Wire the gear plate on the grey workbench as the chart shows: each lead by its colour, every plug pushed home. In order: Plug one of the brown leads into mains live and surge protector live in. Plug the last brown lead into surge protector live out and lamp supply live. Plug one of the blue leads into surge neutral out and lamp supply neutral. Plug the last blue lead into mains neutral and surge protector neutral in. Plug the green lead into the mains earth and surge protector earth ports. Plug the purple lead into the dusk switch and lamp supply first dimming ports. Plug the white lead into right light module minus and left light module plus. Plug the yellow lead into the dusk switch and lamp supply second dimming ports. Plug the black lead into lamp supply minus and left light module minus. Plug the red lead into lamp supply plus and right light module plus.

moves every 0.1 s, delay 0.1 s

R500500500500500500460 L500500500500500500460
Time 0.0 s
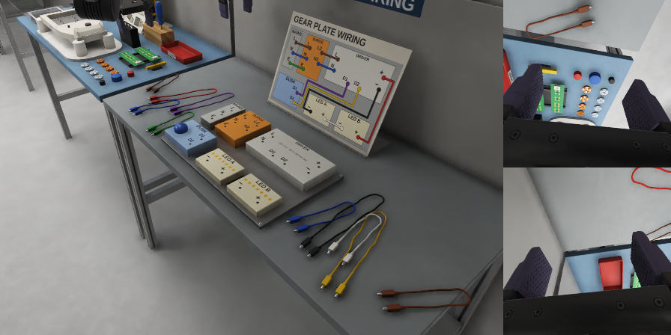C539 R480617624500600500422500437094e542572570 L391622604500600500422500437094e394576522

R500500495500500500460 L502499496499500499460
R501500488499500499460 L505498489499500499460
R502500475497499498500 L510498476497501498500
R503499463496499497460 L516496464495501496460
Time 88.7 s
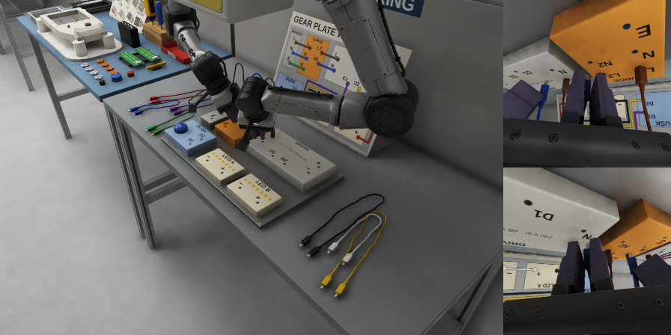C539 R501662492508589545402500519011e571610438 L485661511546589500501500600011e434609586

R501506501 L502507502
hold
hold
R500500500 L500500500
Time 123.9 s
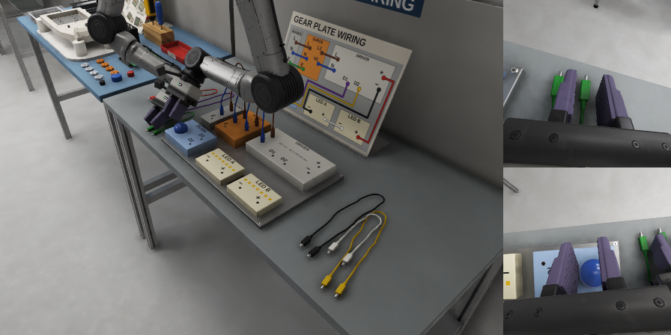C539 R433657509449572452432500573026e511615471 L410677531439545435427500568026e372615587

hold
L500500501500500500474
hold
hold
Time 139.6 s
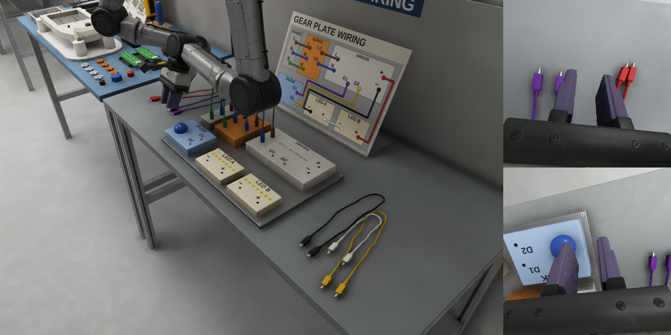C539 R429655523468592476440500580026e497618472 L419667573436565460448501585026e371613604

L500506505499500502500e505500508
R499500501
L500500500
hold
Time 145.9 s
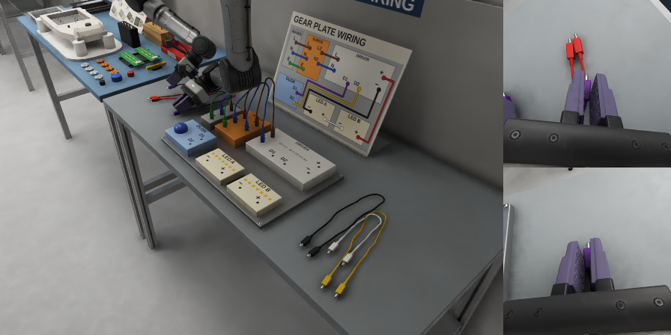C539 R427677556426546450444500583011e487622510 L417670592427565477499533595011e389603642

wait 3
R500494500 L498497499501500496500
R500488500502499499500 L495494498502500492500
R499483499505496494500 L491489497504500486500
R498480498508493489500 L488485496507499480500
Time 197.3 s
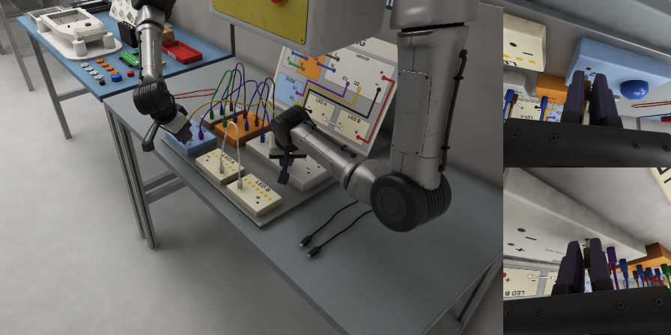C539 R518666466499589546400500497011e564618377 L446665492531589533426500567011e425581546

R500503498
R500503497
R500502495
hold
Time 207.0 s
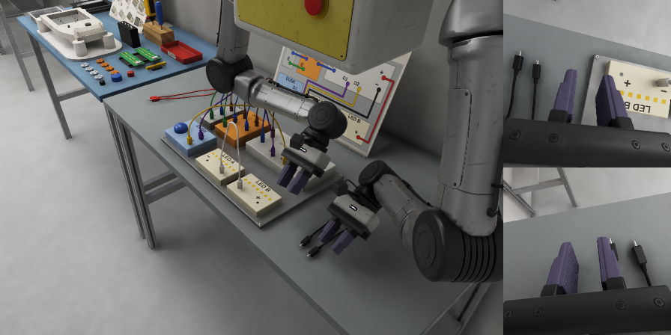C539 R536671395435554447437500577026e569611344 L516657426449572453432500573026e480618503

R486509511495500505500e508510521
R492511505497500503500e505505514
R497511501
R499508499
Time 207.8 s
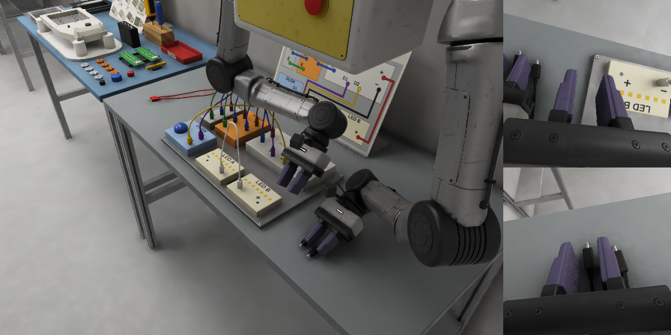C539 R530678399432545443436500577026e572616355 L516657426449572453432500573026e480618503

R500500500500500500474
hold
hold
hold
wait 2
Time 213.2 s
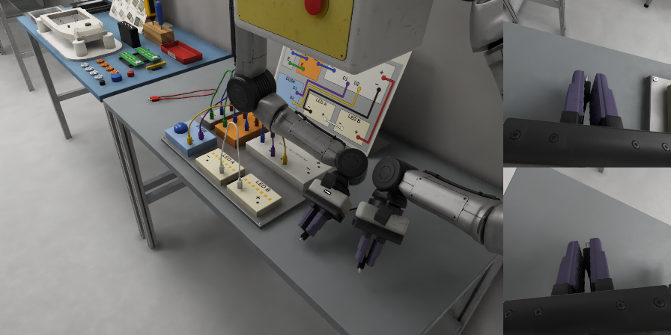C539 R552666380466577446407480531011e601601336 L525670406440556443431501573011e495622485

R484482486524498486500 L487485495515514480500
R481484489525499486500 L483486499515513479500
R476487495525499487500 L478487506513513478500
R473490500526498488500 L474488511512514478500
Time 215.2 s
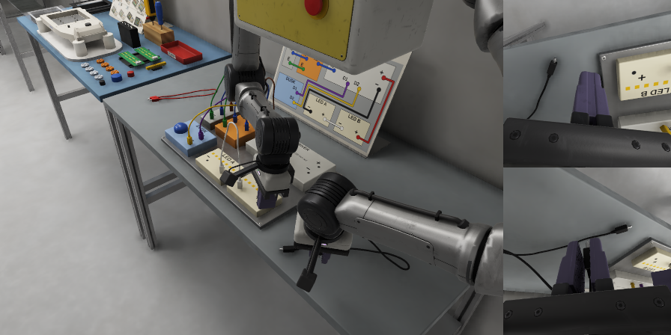C539 R528654375504597526402499519011e585583313 L503658413489599496470501595000e490621494

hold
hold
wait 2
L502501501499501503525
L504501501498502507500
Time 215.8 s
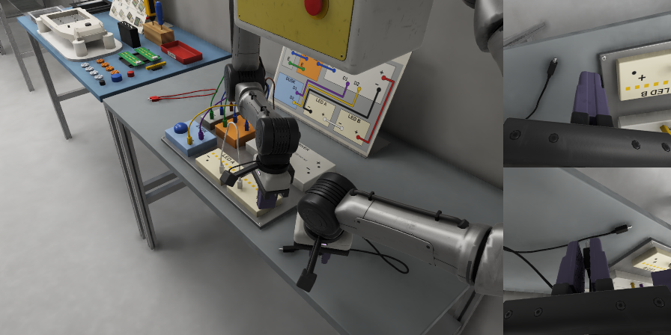C539 R528654375504597526402499519011e585583313 L503657413489599496470501595000e490621494

L509500501497503513500
L512500501496504518500
L514503502495505521500
L515506502495505523500
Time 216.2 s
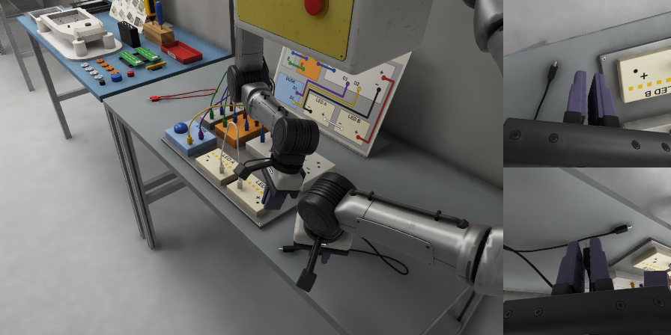C539 R528654375505597526402499519011e585583313 L507658413471595492475500597012e493622493

L515511501495505524500
L515516501495504523500
L513519501496504521500
L511519500497504519500e527500489
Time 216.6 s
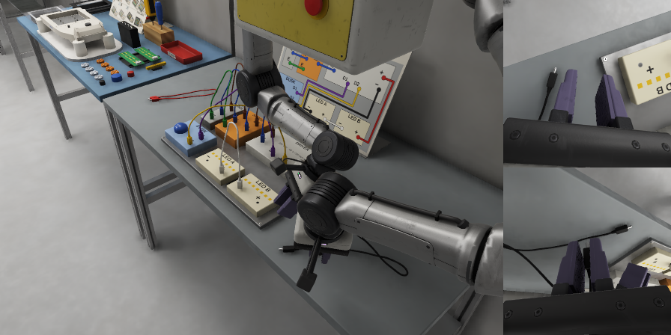C539 R528654375505597526402499519011e585583313 L513663414439578489482500598025e501622490

L508515500498503514500e527499494
L507511501499502508500e518498496
L502505500499501504500e509499498
L500501500
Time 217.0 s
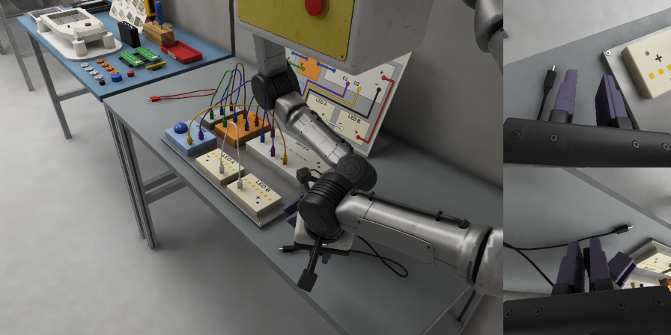C539 R528654375505597526402499519011e585583313 L517670414422562490487500599025e511622486

hold
hold
hold
L500501494501499502500
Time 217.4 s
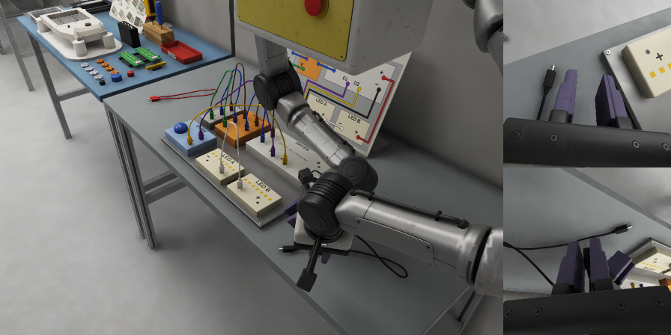C539 R528654375504597526402499519011e585583313 L517670414422561489487501599025e512622487

L499502488501499505500
L499504479499500509500
L499506474498500511500
L499508476499500509500
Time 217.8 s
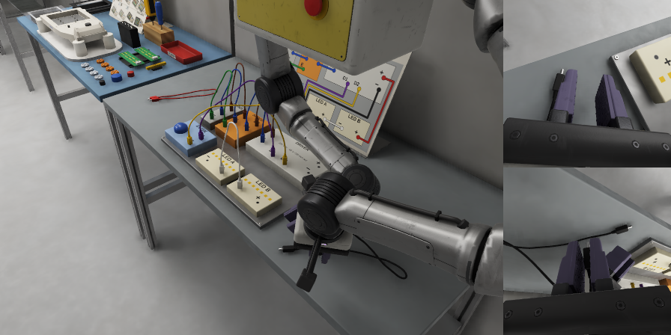C539 R528654376504597526402499519011e585583313 L517671409417555489486499599025e513622480

L498510483499500506500
L498510492499499504500
L498510498500499501500
L499508500
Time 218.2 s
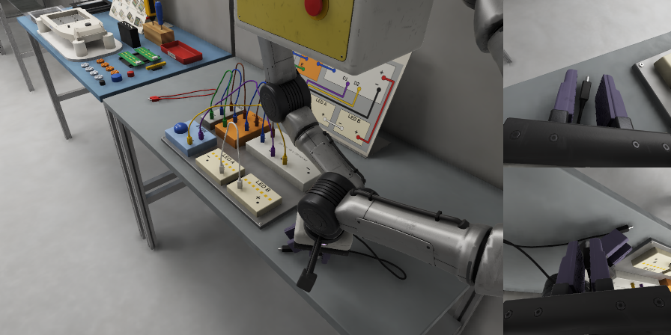C539 R528654375504597526402499519011e585583313 L516675401412545488486500599025e516621469

L499505500
L500503500
L500501500
hold
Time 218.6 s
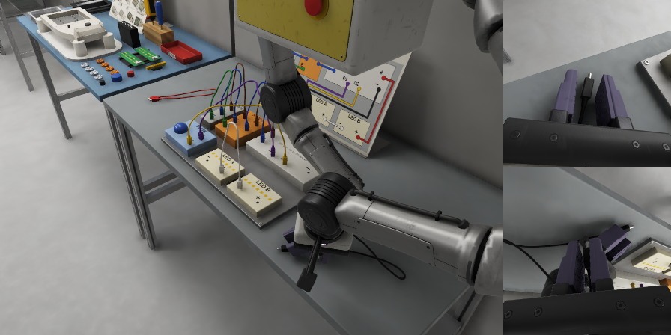C539 R528654375504597526402499519011e585583313 L516678401412546488486499599025e516621468

L500500500500500500475
hold
hold
hold
hold
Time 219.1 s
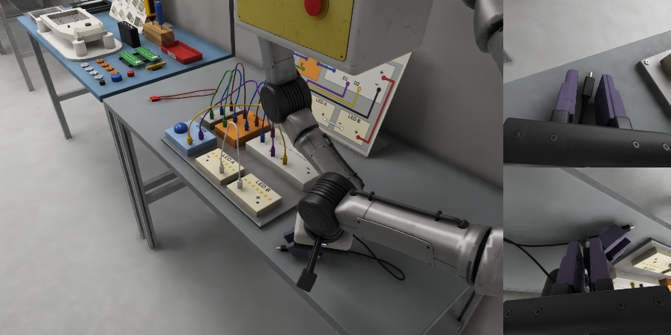C539 R528654375504597526402499519011e585583313 L516678401412546488486499599019e516621468

hold
hold
hold
hold
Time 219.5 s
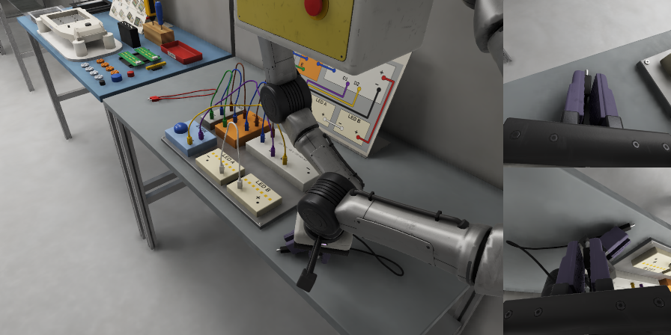C539 R528654375504597526402499519011e585583313 L516678401412546488486499599011e516621468

L500495500
R500499499501500500500 L499490500500501498500
R501497497502500500500 L498485500500501493500
R501497495502500500500 L496481501501501488500
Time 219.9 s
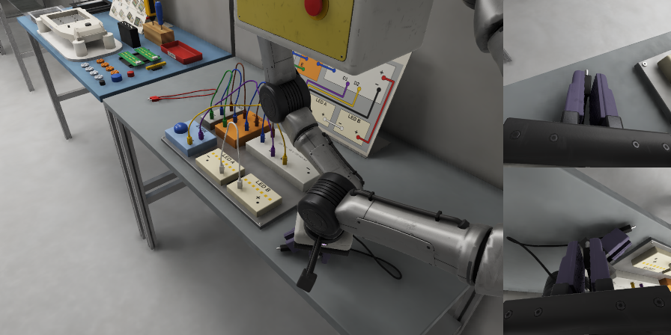C539 R528654375504596526402499519011e585583313 L516675401413547488486499599011e515621470

R501497495503500499500 L493481502502502482500
R500497494504500499500 L491483502503503478500
R500498493505500499500 L490484502503503475500
R499499494505500498500 L488485504502503474500
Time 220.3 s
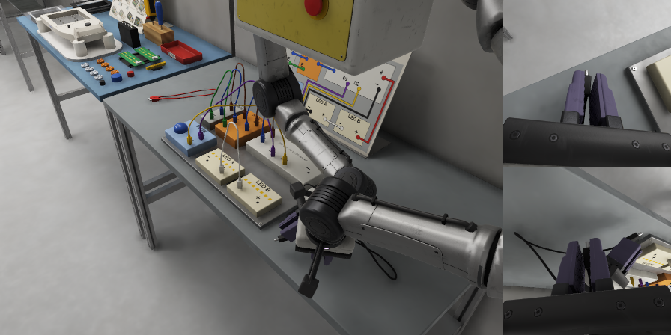C539 R529652373505595531402499519011e587580312 L513667402428569492489500599011e511622478

R497499497506500498500 L485487508502503474500e493500519
R495499500506500499500 L483488510502502474500e493499518
R493500502505499499500 L482488512502502474500e491499516
R491501505504500499500 L480489514502503475500
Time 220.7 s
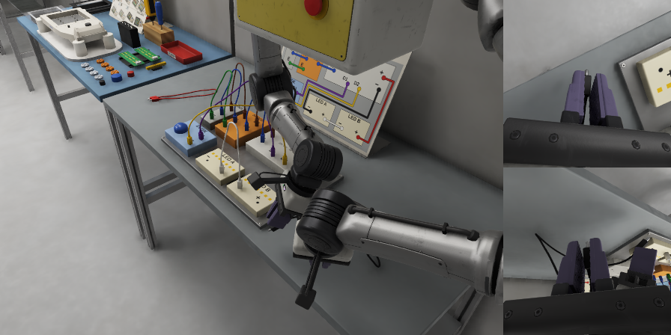C539 R528652372507592539402500519011e587579311 L507661405461592497493500600011e507622486

R491502507503500499500 L479491515501503474500
R491503509503500499500 L479492515501503474500e481500512
R491502510 L480492515501503474500e470499512
R490501510501500500500 L480492514500503474500e462497512
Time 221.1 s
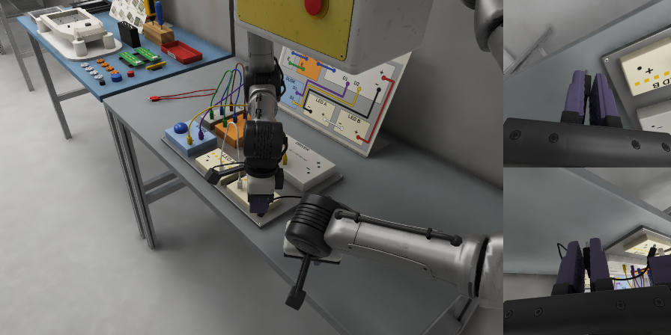C539 R524653374509589544402500519011e583581311 L498657411499600500497500600011e501622492

R491501509 L481493513500503475500e461495513
R493500509 L484494511500502477500e464494512
R495500507 L489496508500501482500e473494509
R497500505 L494498505500501488500e483496506
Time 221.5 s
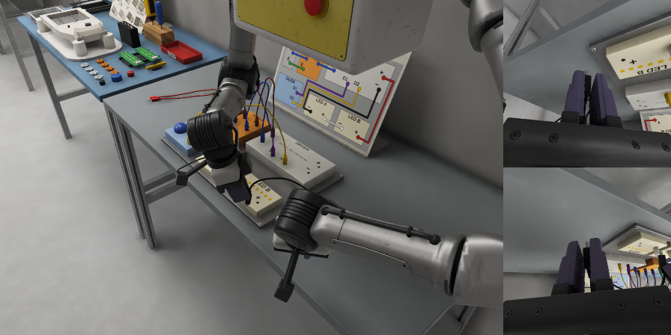C539 R520653379509589545402500519011e579584313 L489653417536593500501500600011e484620497

L498499502
hold
L500500500500500500500
hold
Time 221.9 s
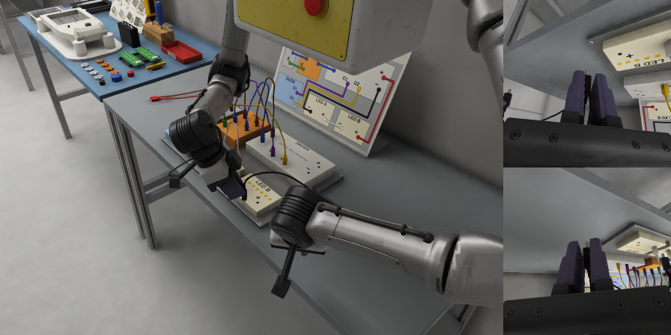C539 R519653380509589545402500519011e577585314 L488653418545589499502500600011e480619499

hold
hold
R501495505 L497495504500498500500e488496503
R501488511500499500500 L492488509500495500500e473492507
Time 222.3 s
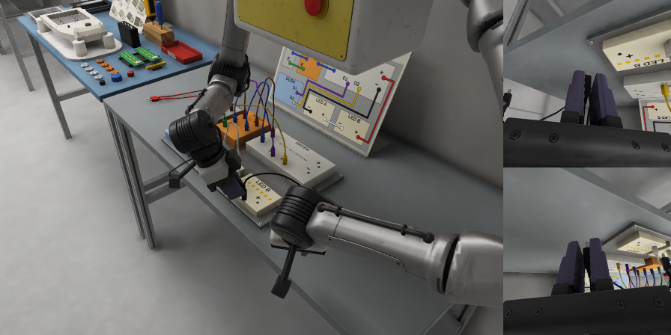C539 R519653380509589545402500519011e577585314 L488653418546589499502500600011e480619499

R501480521500497500500 L485479516500492499500e456484512
R502473528501496500500 L480472521500489499500e444476515
R503472534501496500500 L476471527500486499500e439467517
R505475538500495500500 L474474530501484499500e441461518
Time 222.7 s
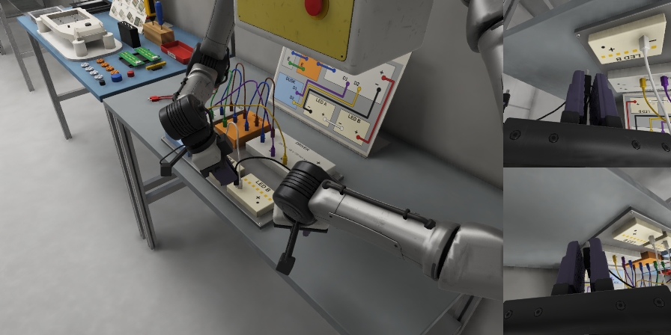C539 R520645388507589545401500515011e577586314 L482644424545589504490500599011e462612504

R507485542500495500500e493522519 L471482535501484499500e446455521
R509496545500495500500 L469490538500484499500e452450524
R511504548501495500500 L467496540500483499500e461450524
R511508547501495500500 L467499540501483499500e476459524
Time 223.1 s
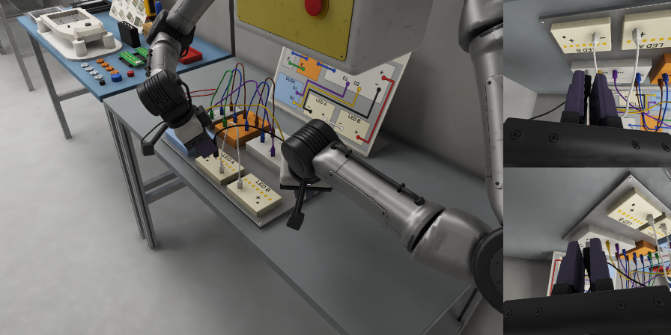C539 R522638403504589545400500508011e573595322 L471637437544589514469500595011e438593513

R511510546500495500500 L472505538501483499500e489472522
R512511547500495500500 L478512536500483499500e496480519
R512515545500494500500 L485521532500483500500e501490513
R512520542500494500500 L492529528501483500500e504498508
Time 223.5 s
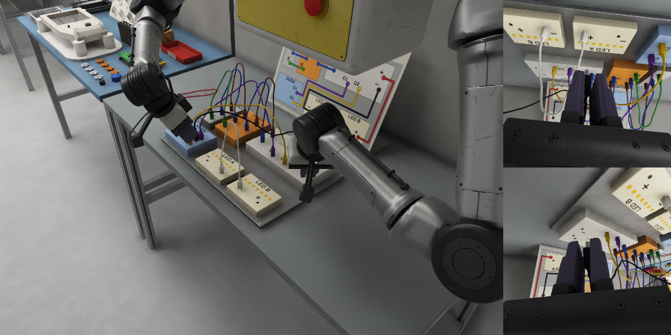C539 R527642427500589546400500499011e572608338 L457639456539588527443500582011e432579523

R513526538500494500500 L499534525501483500500e506504504
R512528537500494500500 L502535524500484500500e507506504
R509527534500495500500 L508532522500488500500
R505525531500496501500 L512528519500492500500
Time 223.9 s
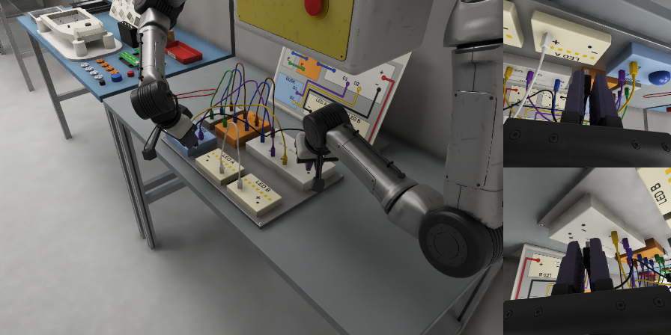C539 R532653445496589546400500490011e576616354 L455653468531588537424500565011e434580525

R502521523 L513523513
R500517514 L511518508
R499511506 L506511503
R499507502 L502506501
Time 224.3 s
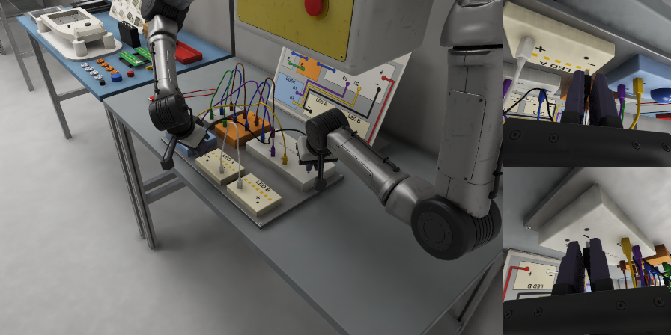C539 R534662456493589545401499487011e577619364 L460663474529587539419500559011e437582526

R500503500 L500503500
L500501500
hold
hold
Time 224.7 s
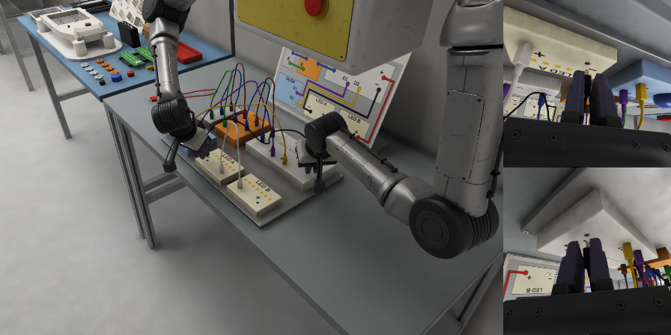C539 R534664456493589546401499487011e577620364 L461665474529588539420500559011e437583526

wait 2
R500502500500500499500 L500502500
R500504500 L500503500
R499504500 L500504500500499500500
R500504500501500500500 L500505500
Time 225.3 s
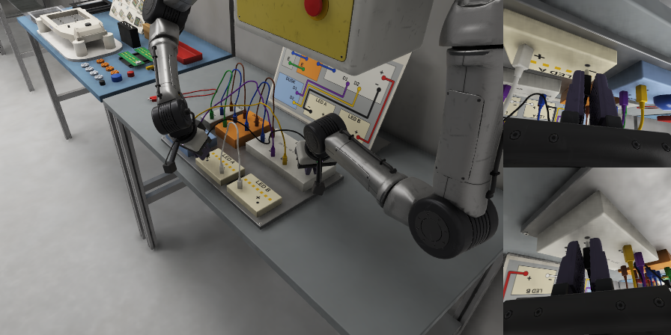C539 R534665456494589546401500487011e577620364 L461666474529588539419500559011e437583526

R500505500 L500505500
R500506499 L500505500
R500506500 L500505500
R500506500 L500506500
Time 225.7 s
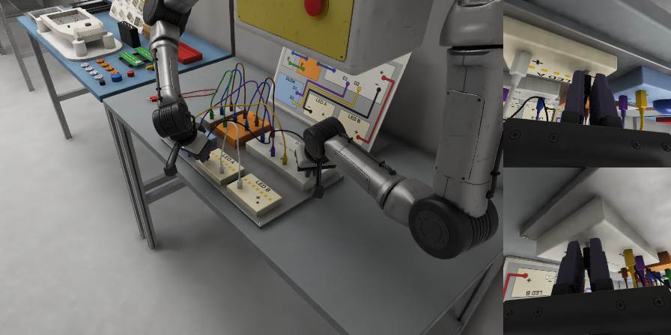C539 R533667456494588547401500487011e577620364 L461668474529587539419500559011e438584525

R500507500 L500507500
R500508499 L500507500
R500508499 L500507500
R500508499 L500507500
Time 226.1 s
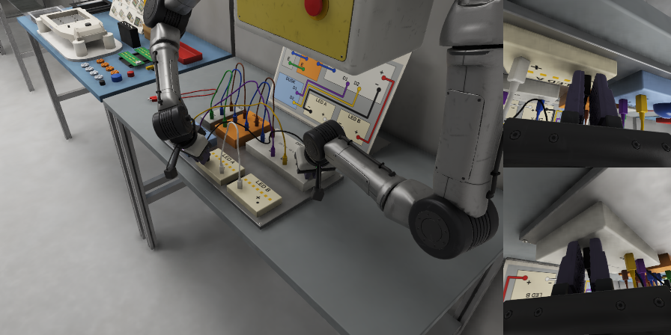C539 R533669456494588547401500487011e577619364 L461670474529587540419500559011e438585524

R500500500500500500500 L500500500500500500500
R500500500499500500500 L500500500499500501500
hold
hold
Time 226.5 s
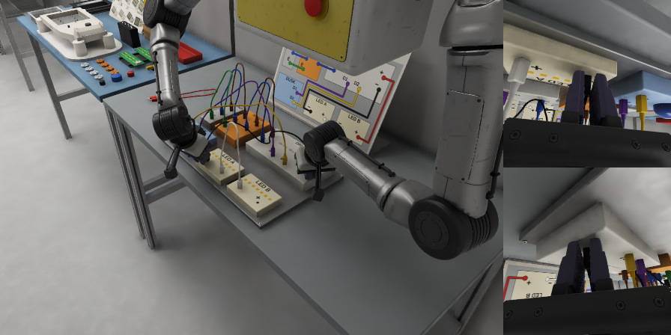C539 R533669456494588547401500487011e577620364 L461670474529587540419500559011e438585524

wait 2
R500500500499500500515 L500500500500500500515
R500500500499499500512 L500500500499500501512
hold
L500500500500500500500
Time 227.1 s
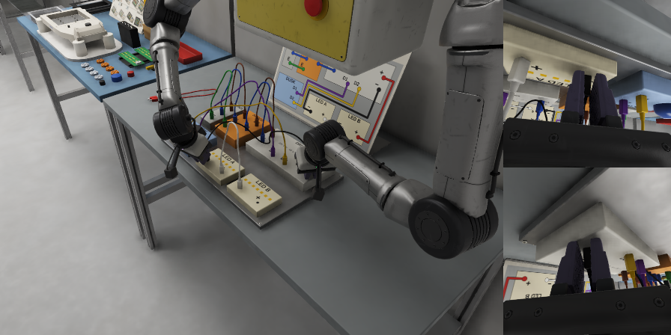C539 R534669456494588546401500486017e577620364 L461670474528588539419500559011e438585524

hold
hold
L500500500500500500503
R500499498 L499499499
R501497494 L498498497
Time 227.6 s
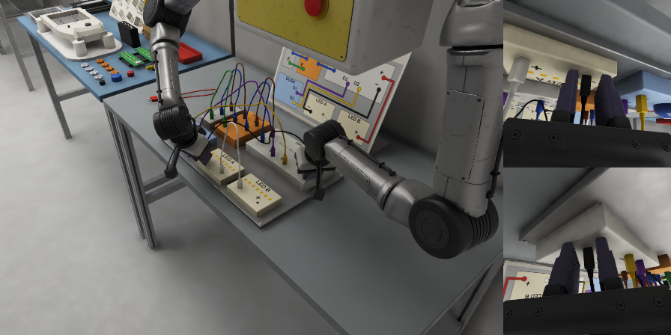C539 R534669456494588546401500486023e577620364 L461670474528588539419500559023e438585524

R502492487500500500506 L495495493
R502487479 L492492489
R498483472498503500500 L490489485
R492480468495506500500 L489485482499501501500
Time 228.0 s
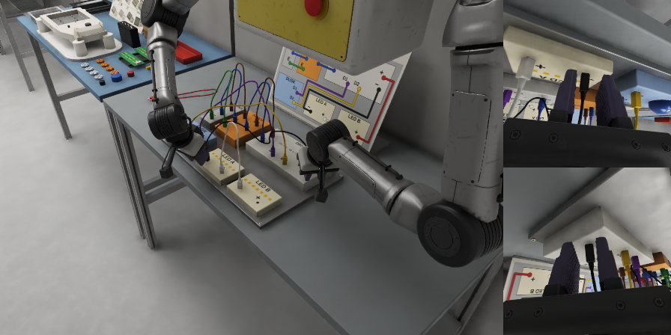C539 R534664449494589546401500486023e578618359 L458667471528588539419500559026e437585523

R482482465492510500505 L490482478496503503500
R472486463488515500497e462490480 L493482475493505505500
R465489462485518500500e454488484 L498484471491508508500
R463491462484519501500e451485485 L504486470488510511500e504504501
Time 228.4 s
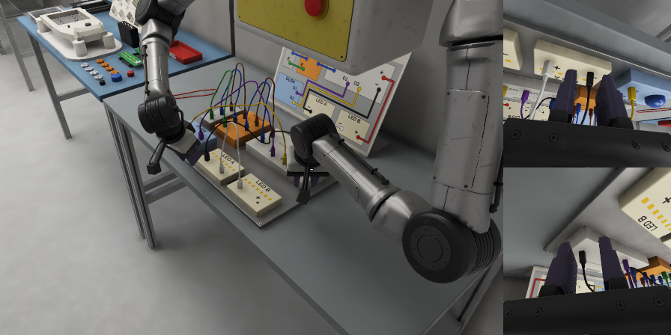C539 R525657433501594533400499505029e568613348 L455659460525592531423500563026e434584520

R464492462483520503500e453483485 L508489469486511513500e507507501
R465492462483520504500e458480486 L510490468486512514500e508510498
R464491462484519505500e462478485 L510490467487512515500e510514494
R465492461485519506500e467476484 L510490467487512516500e511518490
